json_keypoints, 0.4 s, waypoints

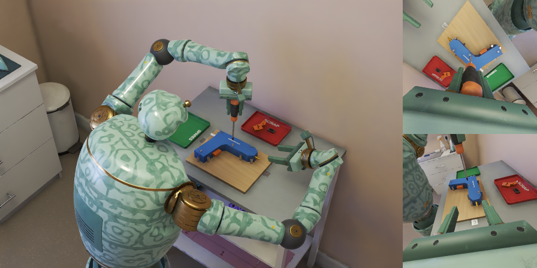R 566 -165 123, -24 88 -41, 96 27 -1, 56. L 520 15 224, -1 0 -100, -74 68 1, 31. Base. Camera -444 -1041 1514, 43 56 -70, 79 -61 0
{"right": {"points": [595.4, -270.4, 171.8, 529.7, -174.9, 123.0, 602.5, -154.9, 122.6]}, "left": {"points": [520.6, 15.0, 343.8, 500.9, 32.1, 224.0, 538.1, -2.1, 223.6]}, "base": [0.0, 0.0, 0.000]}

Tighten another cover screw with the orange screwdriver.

{"right": {"points": [595.3, -270.0, 171.8, 529.6, -174.5, 123.0, 602.4, -154.5, 122.6]}, "left": {"points": [520.5, 14.1, 341.7, 511.6, 20.2, 221.8, 527.2, 7.7, 221.6]}}
